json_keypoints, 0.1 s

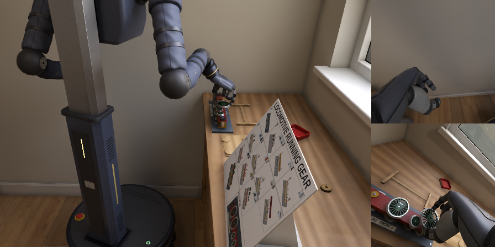R 255 -407 865, 0 0 -100, 33 -94 0, 31, tips 15 14 124, 15 75 125, 7 45 63, -10 42 56, -22 42 51. L 203 317 749, 0 0 -100, -70 -72 0, 10, tips 15 -29 124, 15 -64 126, 6 -44 74, -10 -40 66, -22 -39 59. Base. Camera -894 -719 1418, 80 34 -49, 40 -92 1
{"right": {"points": [254.7, -406.7, 985.5, 246.3, -382.4, 865.5, 263.5, -431.0, 865.5], "thumb": [14.8, 13.7, 124.3], "index": [14.7, 75.5, 125.3], "middle": [6.7, 44.9, 62.7], "ring": [-10.5, 42.3, 55.7], "little": [-22.2, 41.7, 50.7]}, "left": {"points": [203.5, 317.1, 869.4, 192.8, 305.9, 749.5, 213.8, 327.4, 749.3], "thumb": [14.8, -29.0, 124.1], "index": [15.0, -64.2, 125.6], "middle": [6.0, -43.7, 74.5], "ring": [-10.0, -40.3, 66.0], "little": [-21.6, -38.8, 59.5]}, "base": [0.0, 0.0, 0.000]}

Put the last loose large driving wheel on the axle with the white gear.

{"right": {"points": [305.8, -386.6, 985.5, 298.6, -370.1, 865.5, 313.3, -403.2, 865.5], "thumb": [16.2, 27.0, 123.3], "index": [16.4, 63.6, 123.4], "middle": [6.7, 44.9, 62.6], "ring": [-10.7, 42.5, 55.5], "little": [-21.9, 41.6, 50.6]}, "left": {"points": [203.7, 317.2, 869.2, 193.1, 306.0, 749.3, 214.0, 327.5, 749.1], "thumb": [14.8, -28.5, 124.2], "index": [15.2, -63.9, 124.7], "middle": [5.9, -43.7, 73.7], "ring": [-10.0, -40.3, 66.1], "little": [-21.3, -39.1, 59.0]}}
